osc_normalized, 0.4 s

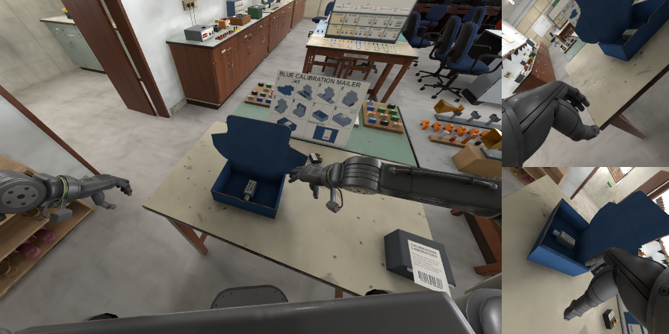R 414 -196 130, 14 -9 -99, 72 70 4, 81, tips 13 -8 104, 18 86 105, 4 86 105, -11 86 102, -24 86 87. L 399 362 152, 0 0 -100, -87 50 0, 36, tips 13 -15 104, 18 -64 105, 3 -64 105, -10 -65 102, -23 -66 92. Base. Head -4 50. Camera 128 -5 591, 64 -4 -77, -7 -100 0

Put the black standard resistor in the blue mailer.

[0.471, -0.357, -0.034, 0.070, 0.053, -0.396, -0.99, 0.000, 0.000, 0.000, 0.000, 0.000, 0.000, 0.000, 0.000, 0.000, 0.000, 0.000, 0.000, 0.000, 0.000, 0.000, 0.002, 0.000, -0.001, 0.000, 0.000, 0.000, 0.10, 0.000, 0.000, 0.000, 0.000, 0.000, 0.000, 0.000, 0.000, 0.000, 0.000, 0.000, 0.000, 0.000, 0.000, 0.000, 0.000, 0.000, 0.000, 0.000, 0.000]
